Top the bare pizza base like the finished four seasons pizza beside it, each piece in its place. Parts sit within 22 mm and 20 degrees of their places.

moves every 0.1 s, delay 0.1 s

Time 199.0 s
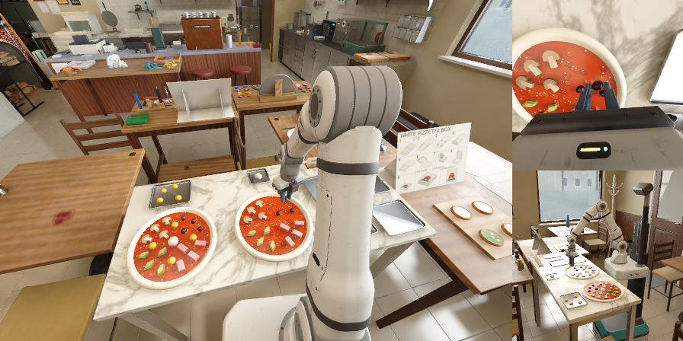C542 R532654380500600500589500546022e533526317

R502517500500488500500
R502521500500491500500
R501518500
R500513499
R500508499500500500506
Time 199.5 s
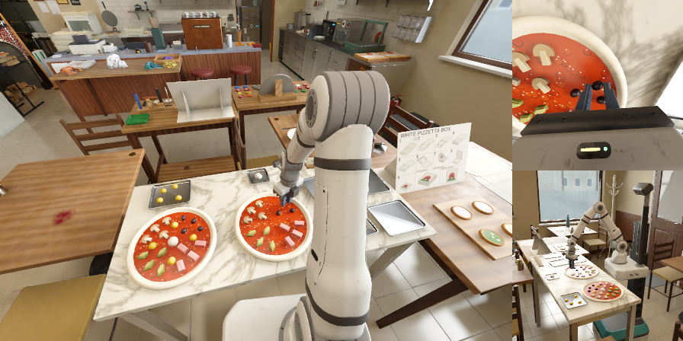C542 R532662380500600500582500557022e533530323

hold
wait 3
R500500500
hold
hold
R500492500
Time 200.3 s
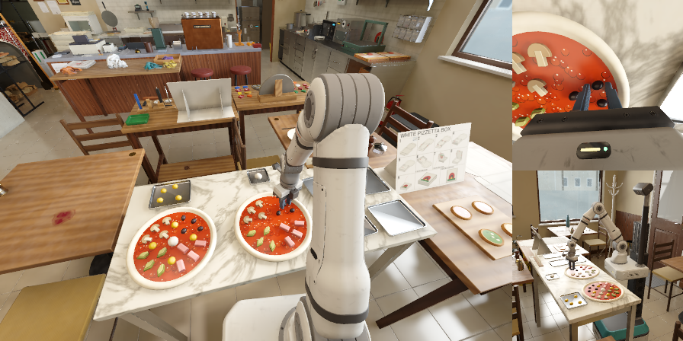C542 R532664380500600500582500557028e533531324

R502484500
R510484499
R520488497500500500507
R532490496500501500500
R542489494
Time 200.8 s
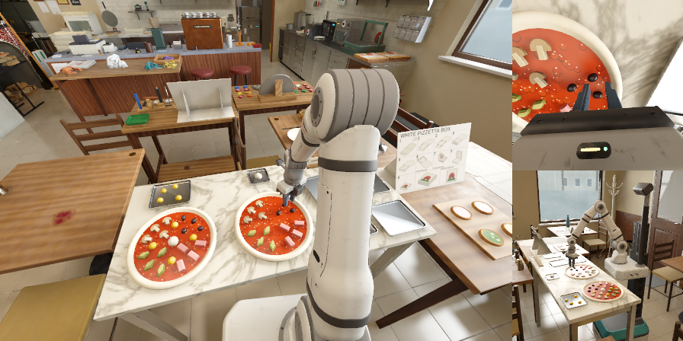C542 R538657379500600500583500556035e537527318

R550490493
R554492493500501500500
R555495494
R555499493500501499500
R556504493
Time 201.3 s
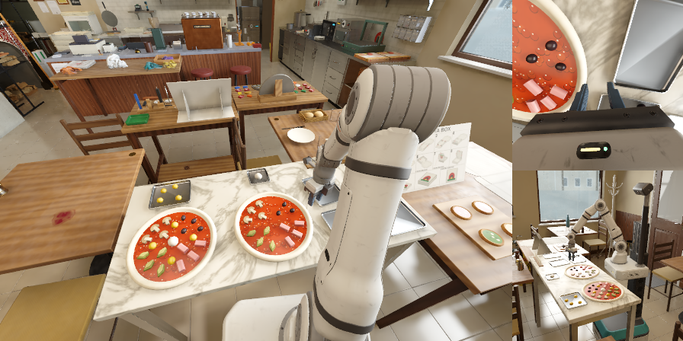C542 R566653375499600500584501555035e549526315

R555507494500501499500
R551509494
R544509495500501499500
R533508496
R523506497
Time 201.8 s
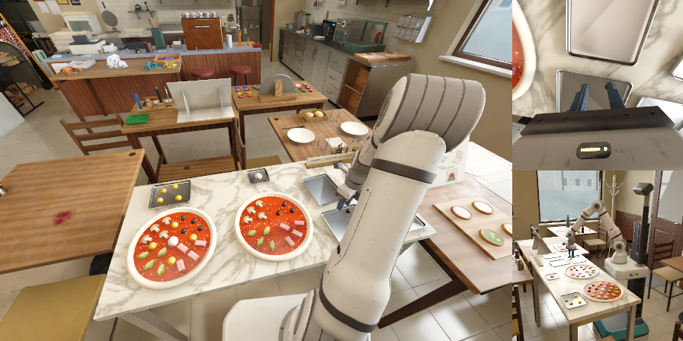C542 R593657371500600500584500554035e562531317

R511506498
R503506500
R500504500
R500502500
hold
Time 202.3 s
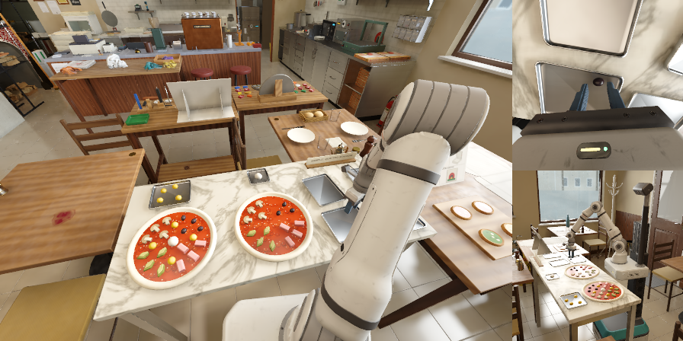C542 R597660371500600500584500554035e564532318

hold
R500500499
R500502499
R500506499
R500510500
R500509500
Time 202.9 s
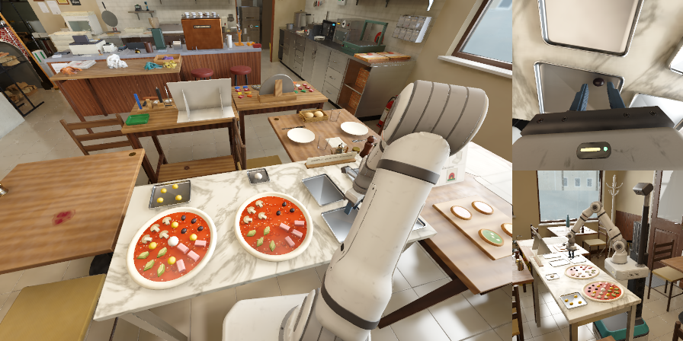C542 R597662371500600500584500554035e565533319

R500506500
hold
R500501500
R500500500500500500487
hold
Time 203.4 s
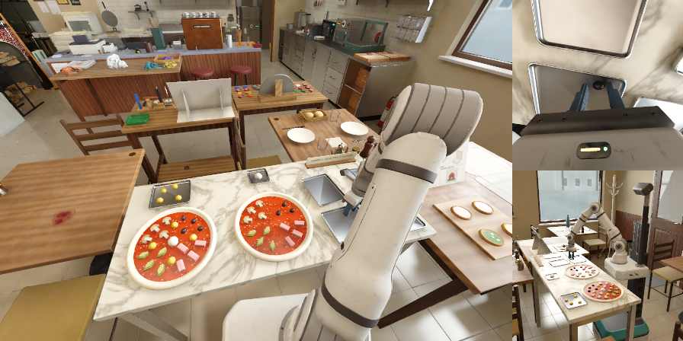C542 R597664371500600500584500554035e566534320

R500500500
hold
hold
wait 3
R500497500
R500492499
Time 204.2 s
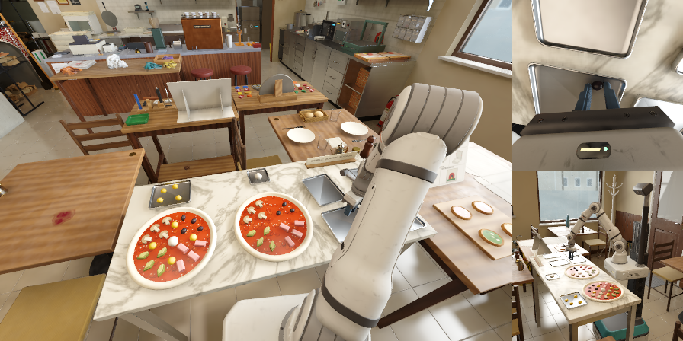C542 R597664371500600500584500554023e565534320

R500486499
R499482500
R491480502499497500500
R480480504499493500500
R468483506500489500500
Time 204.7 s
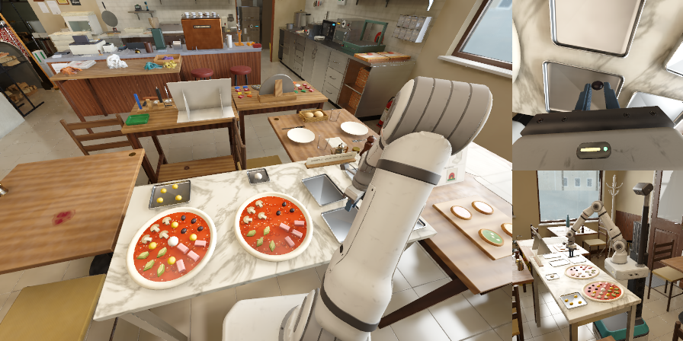C542 R593655371500600500582500558023e560529315

R458486507500485500500
R451490508500483500500
R447492509500482501500
R445495509500481501500
R445498510500481500500
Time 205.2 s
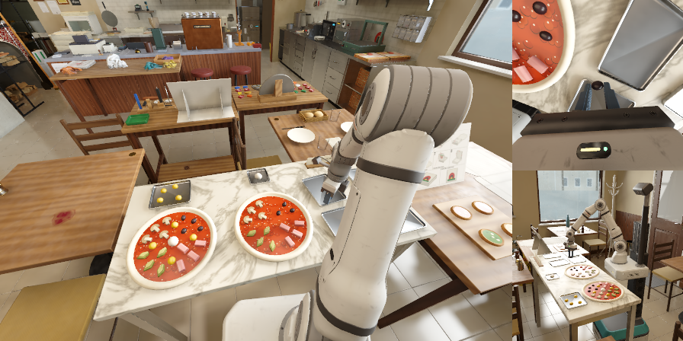C542 R567649376500600500560500580023e547525313

R445500510500481500500
R446501509500481501500
R446502509500482501500
R446504509500482501500
R450505509500483501500
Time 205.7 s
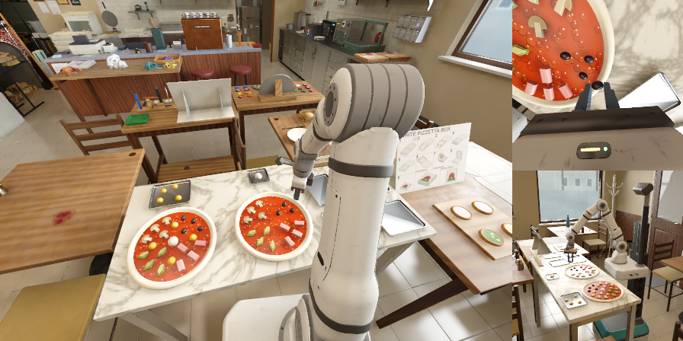C542 R537650382500600500528500596023e535526316

R456504508500485501500
R467503506500488500500
R478503504500492500500
R489504502500496501500
R497506500
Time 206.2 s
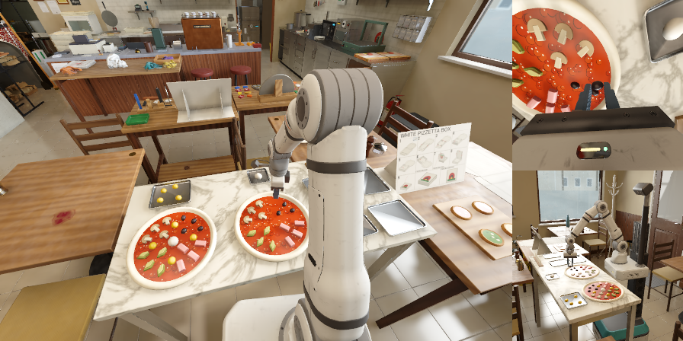C542 R521652385500600500509500600023e528528319

hold
hold
R500500500
hold
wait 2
R501508500
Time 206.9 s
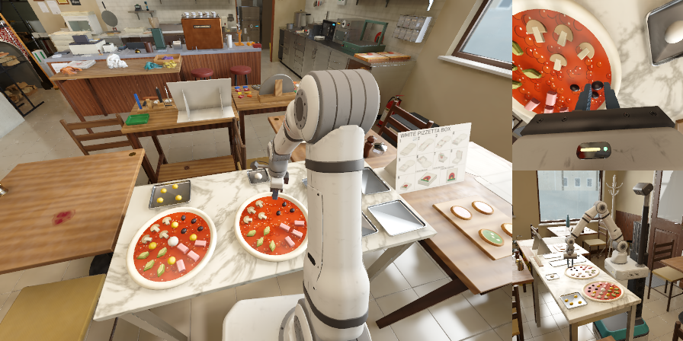C542 R521654385500600500509500600023e528528320

R501517501
R501521501500499500500
R500519501
R500513500
R500507500500500500507
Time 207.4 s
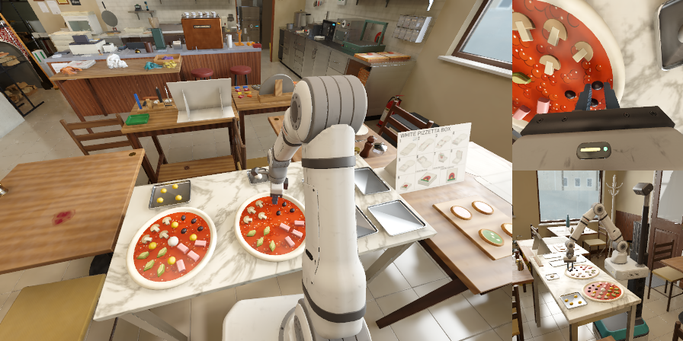C542 R522663385500600500508500600023e528532326

R500503499
hold
hold
hold
hold
R500491500
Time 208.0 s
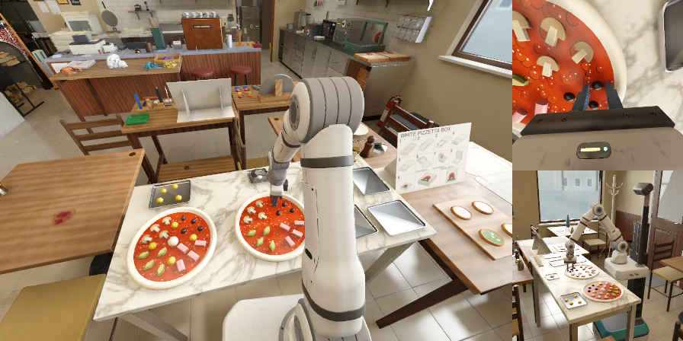C542 R522664385500600500508500600030e528533327

R498484501
R489485502
R477490504500500500509
R463491507
R453490509
